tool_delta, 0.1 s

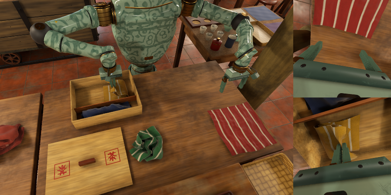R -170 736 643, 0 100 -1, -96 0 -27, 4. L 477 700 602, 5 98 -18, -96 0 -27, 110. Base. Camera 813, 2 80 60, 100 -3 0

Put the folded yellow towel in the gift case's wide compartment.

R500510510500500500497 L500500500
